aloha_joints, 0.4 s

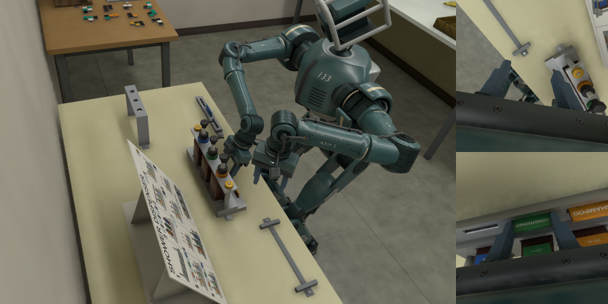R joints 96 -6 -107 81 -102 73 -89, 475 105 36, 35 -1 -94, 1 100 0, 55. L joints 126 57 -113 89 109 -98 73, 470 350 231, 0 0 -100, 68 -73 0, 63. Torso joints 292. Base. Camera 909 898 995, -34 -63 -69, -91 40 9
[2.199, 0.996, -1.969, 1.554, 1.898, -1.719, 1.267, 0.57, 1.672, -0.101, -1.868, 1.412, -1.788, 1.277, -1.552, 0.50, 0.292, 0.000, 0.000, 0.000]

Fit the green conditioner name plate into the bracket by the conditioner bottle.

[2.199, 0.996, -1.969, 1.554, 1.898, -1.719, 1.267, 0.57, 1.671, -0.101, -1.870, 1.412, -1.789, 1.275, -1.550, 0.63, 0.292, 0.000, 0.000, 0.000]
